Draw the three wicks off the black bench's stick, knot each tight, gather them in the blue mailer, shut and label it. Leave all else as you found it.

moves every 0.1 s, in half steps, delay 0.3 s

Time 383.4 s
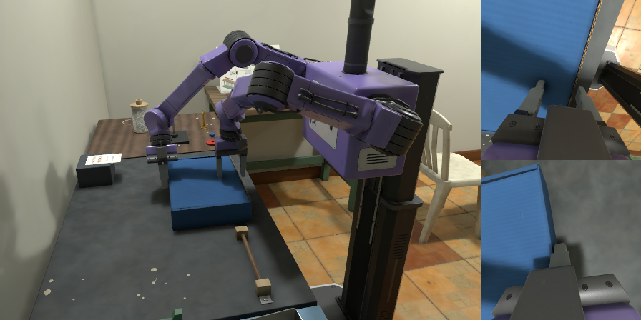C524 R442645516510587451402500481000e501544551 L493641529500600500598500520064e517550457

R497438504502500502500 L498452498
R492418509501502506500 L497434493
R478414523503504517500 L491432482e512470476
R466426537506506525500 L486440473e509478469
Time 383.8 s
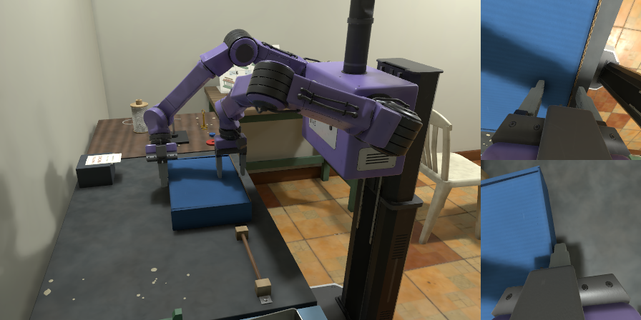C524 R441642517510587451402500481000e502542551 L493638529501600500598499520064e517549456

R451446553508508536500 L480456462
R439464563511510542500 L473470455
R434474570513512547500e519464521 L472478449
R431476574514512549500 L472482447
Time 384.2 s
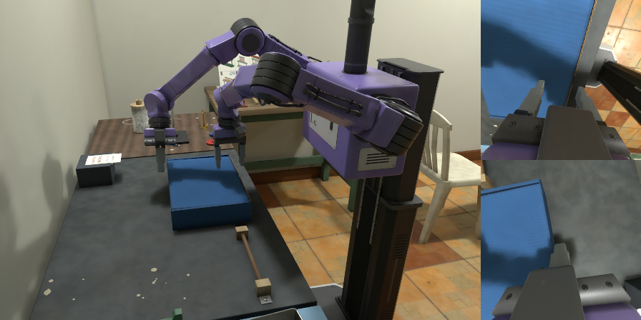C524 R437630521499588453402490483000e507534551 L491629526500600500598500520064e519545452

R431476574514512551500 L472484447
R431476574514512551500 L470484446
R431476576514512551500 L470484446
R433476576514512551500 L470484446
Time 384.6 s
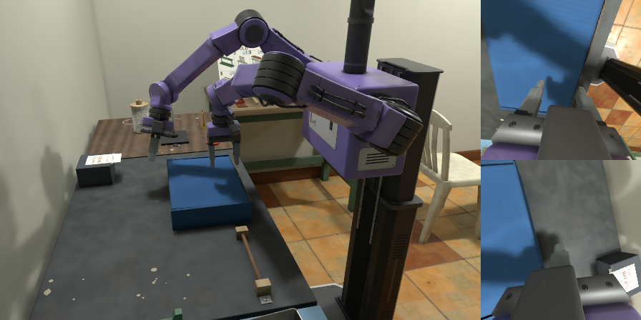C524 R427626531475588459406467487000e509529554 L487625518500600501598499520064e520543446

R433480576514512551500e489486602 L472484447e508502463
R435490574512512551500 L474484449e508502465
R440504569513512547500 L477486454e508504467
R443514566511512542500 L479486456e507502471
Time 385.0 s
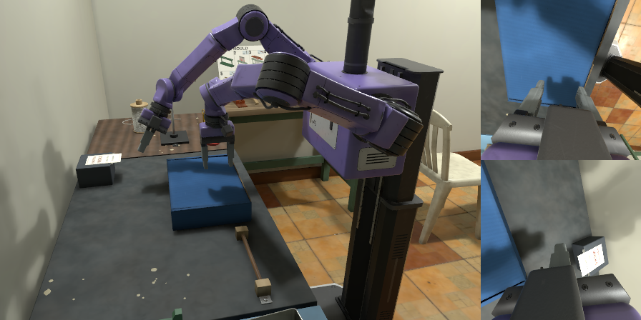C524 R417623542450580467417445489000e510526563 L483623510501600501598499520064e521543440

R445520566512512540500 L482488461e506502475
R442520571511512542500 L482488461
R444516570511512542500 L486490463
R453512561508510538500 L489492470
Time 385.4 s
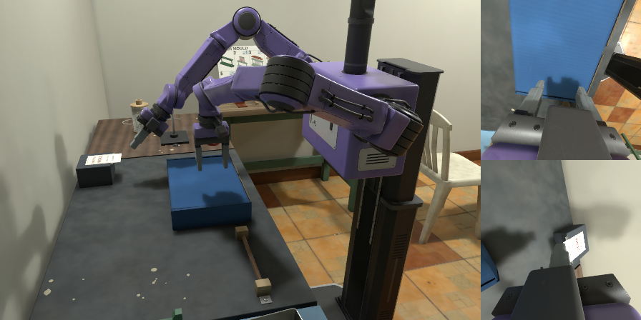C524 R409625551432569474431428489000e504534594 L479621503500600501598499520064e522543435

R467508543506508527500 L493494479
hold
hold
hold
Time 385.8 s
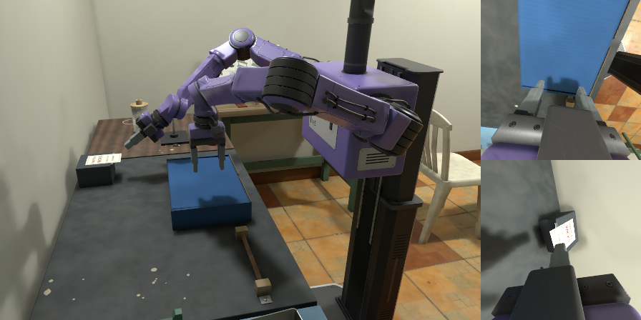C524 R401627561419556481445417489000e503552612 L477620498501600500598499520064e524543432

hold
hold
R492506497500500500540 L500500500500500500460
R485514495500500500540
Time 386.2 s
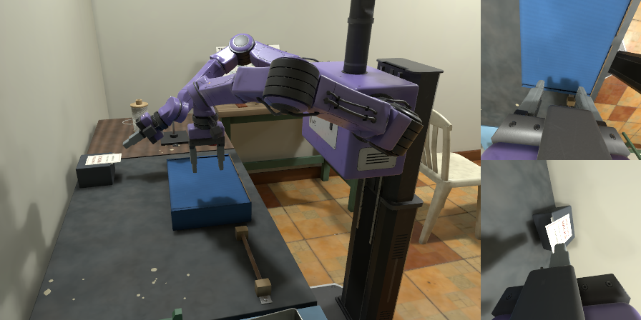C524 R400628562417553483448415489000e504554614 L477619498501600500598499520064e524543431

R471526491500500500540
R459534489500500500512
R455536491
R457534491
R467524492
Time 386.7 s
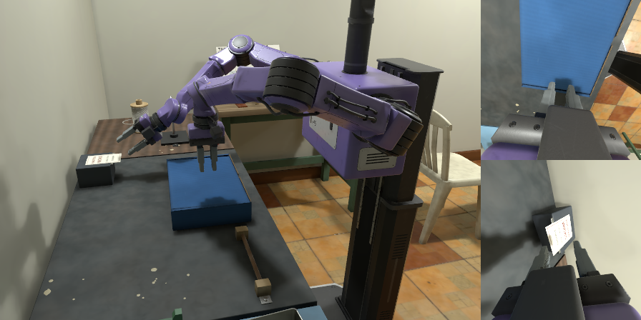C524 R398630561417553483448415489051e501557611 L477619498500600500598499520024e524543431

R477516494
R487510496
hold
hold
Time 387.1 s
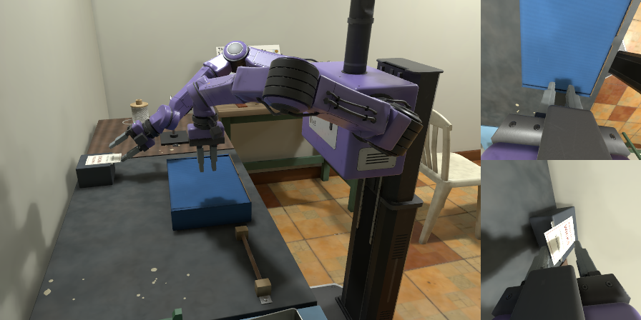C524 R391635560417553483448415489051e497561606 L477619498501600500598499520024e524543431

hold
hold
R500498500500500500460
R500498500500500500460
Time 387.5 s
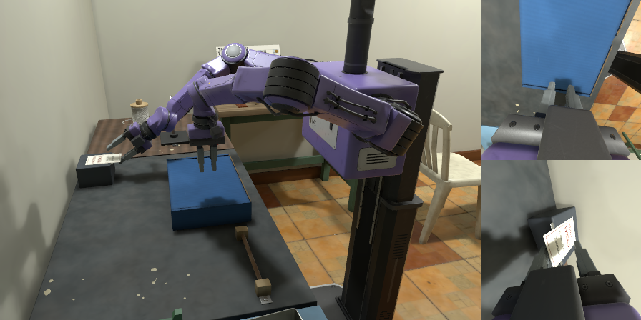C524 R390636560417553483448415489051e497561605 L477619498501600500598499520024e524543431

R500500500500500500470
hold
hold
hold
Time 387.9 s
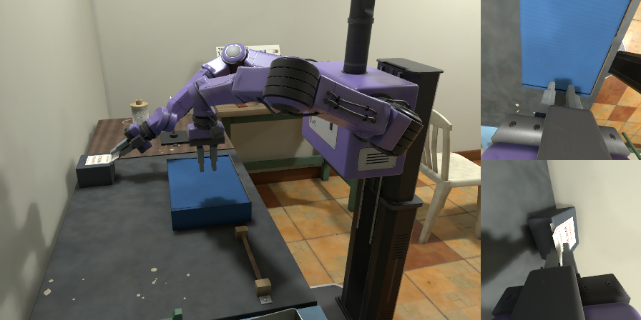C524 R390635560417553483448415489002e497561605 L477619498501600500598499520024e524543431

hold
hold
R504498501
R508496501
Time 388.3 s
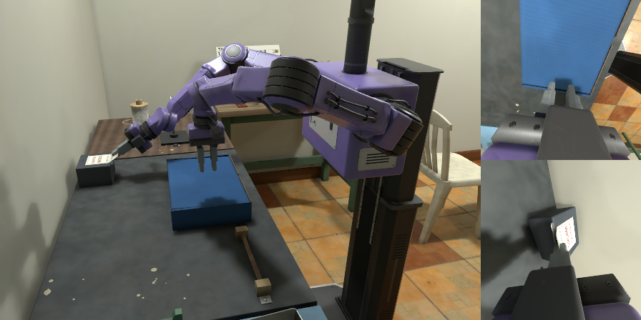C524 R390636560417553483448415489000e497561605 L477619498501600500598499520024e524543431

R518492503500498500500
R530488505500496500500
R541472507500488500500
R554462507500478500500
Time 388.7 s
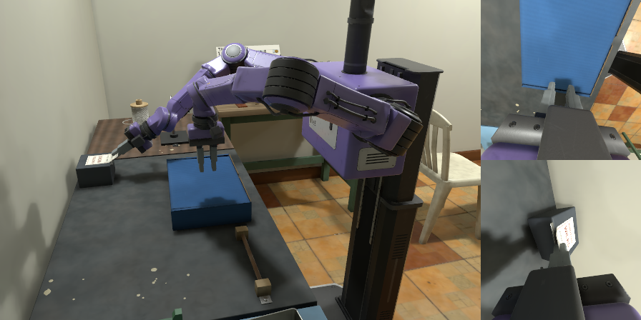C524 R391635560417553482448415489000e497561606 L477619498501600500598499520024e524543431

R564454503502466498500e549472569
R574452494502458498500e557468570 L500500502
R582458483502450498500e556472564 L500502502
R585470474502446498500e549470549 L499502504
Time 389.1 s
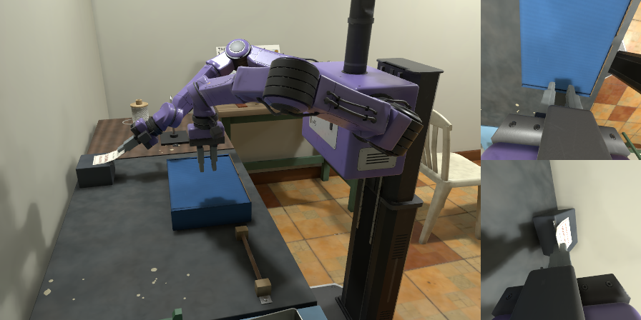C524 R398631561419553476449415484000e502557613 L477619498501600500598499520024e524543431

R588482468502444498500 L499504504
R589490464502444498500 L497506504
R589492462502444498500e524450500 L497506504
R591494462503444496500e517440483 L497506504
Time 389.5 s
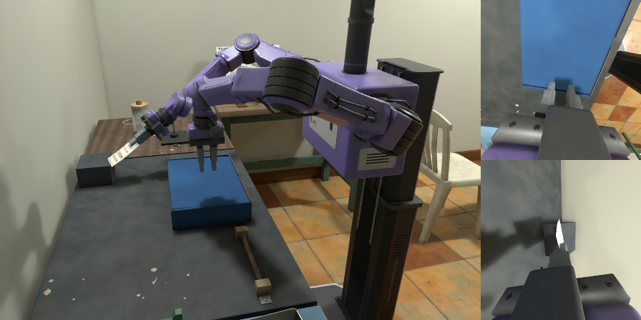C524 R410625558428555457454416470000e510553622 L477620498501600500598499520024e523543432

R591494462503444496500e511432469 L499504504
R591494464502446498500e507432461 L499504504
R591494466502446498500e503438458 L499504504
R591494466502446498500e502440452 L499506506
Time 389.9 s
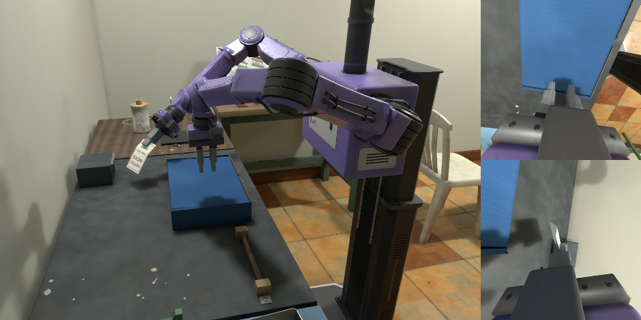C524 R423625552444556439464417457000e513546621 L477621499501600500598499520024e523544432

R592494469502444498500e499444445 L499506506
R592494469503444496500e496446437 L499506506
R594494469503444496500e493448432 L497504504
R592494469503444496500e492452426 L497504504
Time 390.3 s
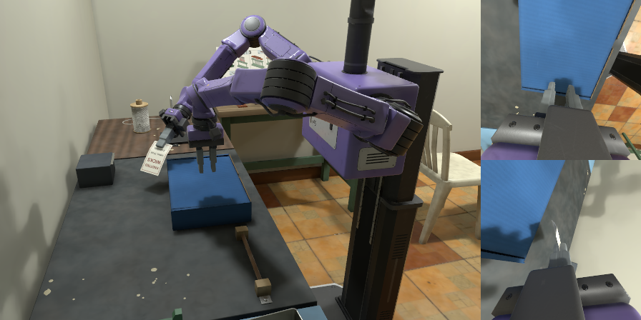C524 R437624547463557427476418448000e514537615 L476621500501600500598499520024e523544433

R594494469504444499500e490456423 L497504504
R594496471504444499500e491462419 L499506504
R592496471502446498500e492468424 L499506506
R588500472503448496500e490476427 L498510510500502500500
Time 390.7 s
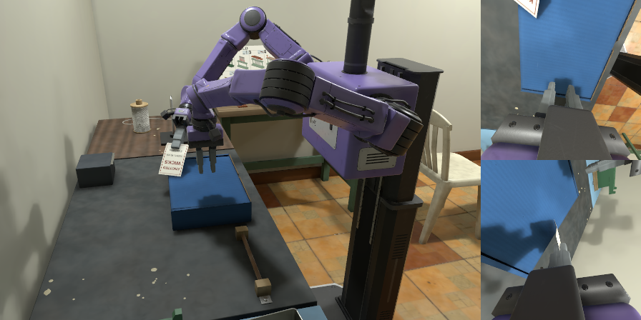C524 R451623543485559420491419442000e513529605 L476622500501600500598499520024e522545434

R576516470503456496500e483490432 L496516524
R562534470502464498500e474504435 L493526539
R542554468e465520440 L488538559
R525566470 L486548571
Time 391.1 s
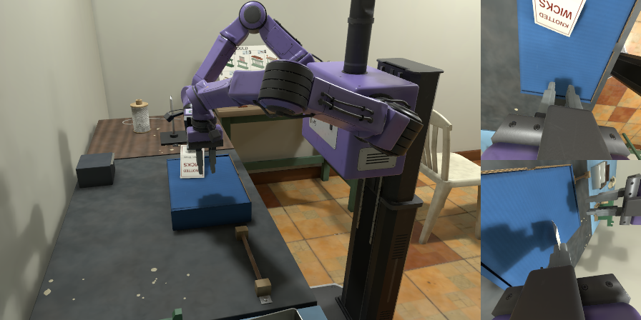C524 R464623538507560420506420440000e512525594 L476623502501600500598499520024e521545435

R512564476 L485552577
R505556483500498500500 L486554573
R502540490 L488552561
R501526496 L493550545e484540546
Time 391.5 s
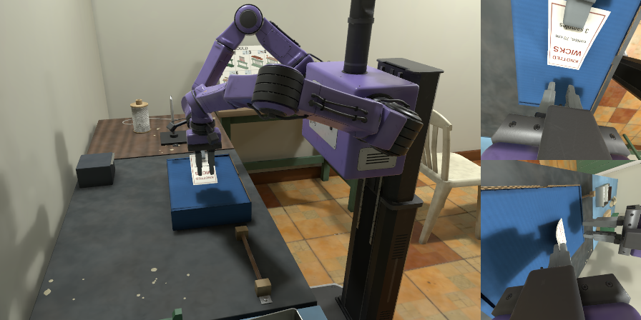C524 R469631534515560422511420441000e507528587 L474630511501600500598499519024e518550444

R500514498 L495542530
L497532516
hold
hold
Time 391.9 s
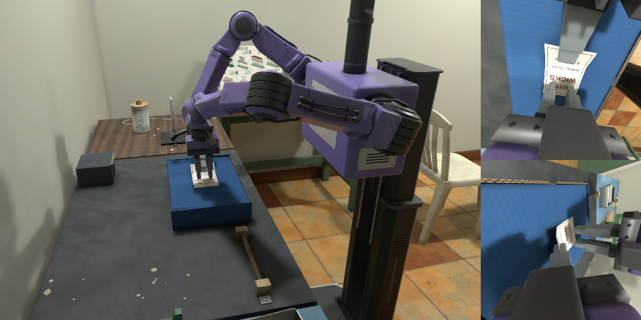C524 R470637533516560422512420441000e504532586 L472637519501600500598499519024e515555452

hold
hold
hold
L502504500
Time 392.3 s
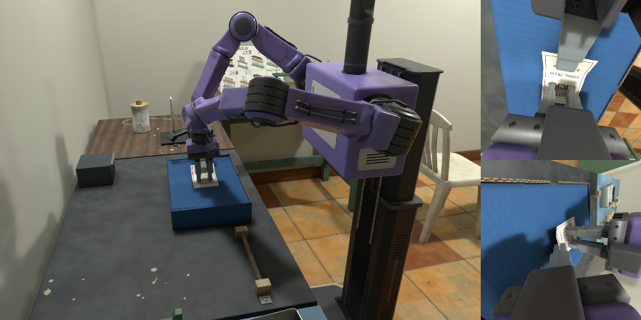C524 R470637533516560422512420441000e504532586 L472640520501600500598499519024e515557453

L502508500
L502512500
L500514500
L500516500
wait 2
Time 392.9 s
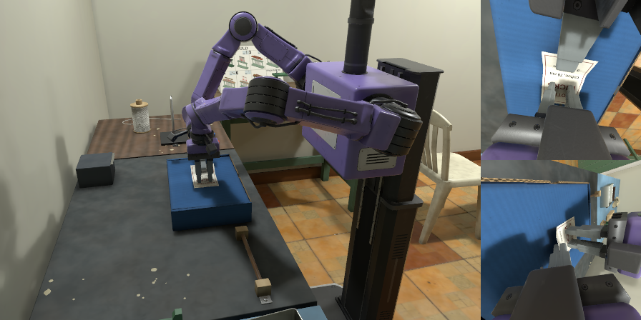C524 R470637532515561422512421440000e504532586 L472640520500600501598500519024e515557453

L502514498498500498500
hold
hold
R498500500500500500500
hold
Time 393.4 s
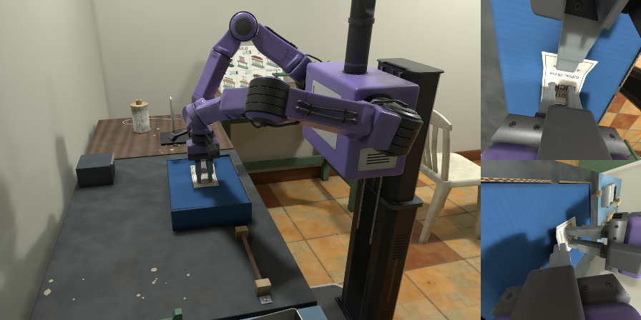C524 R470637533515561422512421440000e504532586 L472640520500600501598500519024e515557453

hold
hold
hold
R498498500498500498513
hold
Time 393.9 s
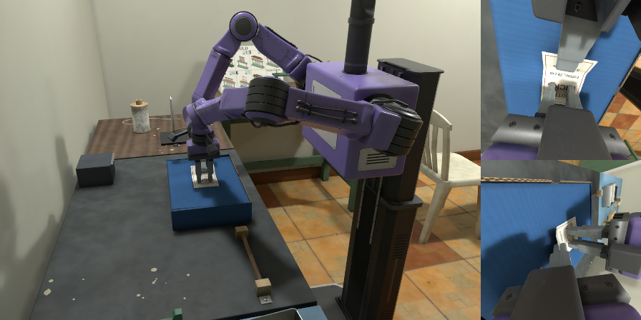C524 R470638533515562423513421440000e504532586 L472640520500600501598500520024e515557453

hold
R500502502500500500500 L500512498
R499500504
R499496506498500500500
R498490510
